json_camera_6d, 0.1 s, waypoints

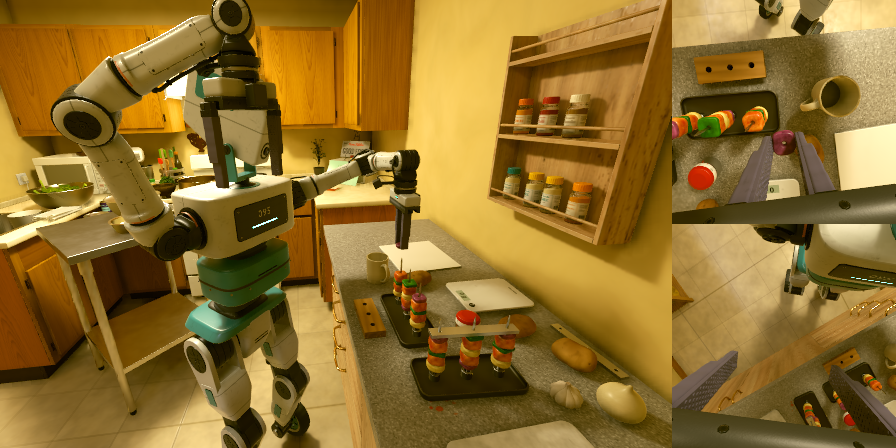R -163 -95 589, 2 94 33, 54 -29 79, 128. L 209 60 965, 2 94 34, -18 -33 93, 31. Base. Camera 1487, -2 -94 -33
{"right": {"position": [-0.163, -0.095, 0.589], "rotation": [-0.841, -0.162, 0.515, 0.540, -0.292, 0.790], "gripper": 0.128}, "left": {"position": [0.209, 0.060, 0.965], "rotation": [-0.983, 0.078, -0.164, -0.181, -0.330, 0.926], "gripper": 0.031}, "base": [0.000, 0.000, 0.000]}

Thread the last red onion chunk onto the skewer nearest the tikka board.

{"right": {"position": [-0.163, -0.095, 0.589], "rotation": [-0.841, -0.163, 0.515, 0.540, -0.293, 0.789], "gripper": 0.128}, "left": {"position": [0.197, 0.073, 0.913], "rotation": [-0.993, 0.057, -0.104, -0.117, -0.335, 0.935], "gripper": 0.029}, "base": [0.000, 0.000, -0.001]}
